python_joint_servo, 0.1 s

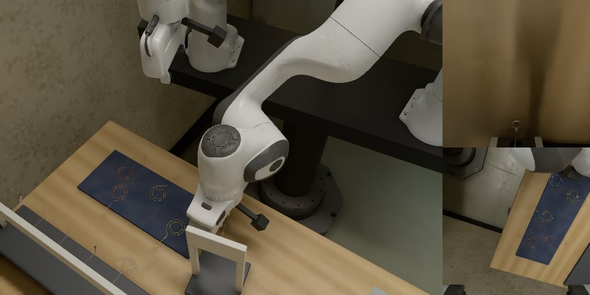R joints -5 -20 20 133 10 64 87, 494 -216 331, 3 5 -100, 97 23 4, 80. L joints 40 45 -4 92 3 43 -61, 616 -52 25, 0 0 -100, 100 -9 0, 8. Camera 1012 137 851, -55 -27 -79, -43 90 -1
right.servo_j([-0.081, -0.351, 0.355, 2.325, 0.177, 1.111, 1.520])
right.gripper.move(0.080)
left.servo_j([0.692, 0.792, -0.062, 1.600, 0.060, 0.755, -1.057])
left.gripper.move(0.008)

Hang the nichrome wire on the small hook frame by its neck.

left.servo_j([0.692, 0.794, -0.062, 1.600, 0.060, 0.753, -1.057])
left.gripper.move(0.010)
